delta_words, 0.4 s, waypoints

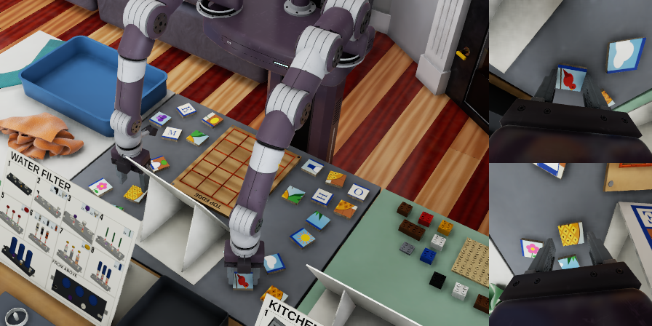R -272 1338 1280, 0 100 0, 90 0 -43, 62. L 33 1370 987, 0 100 0, 100 0 -1, 50. Base. Camera 1389, 2 70 71, 100 -3 0

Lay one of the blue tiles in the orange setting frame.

R down 1 tipaway 0 L up 9 away 1 tipright 1 close 3 B500500500
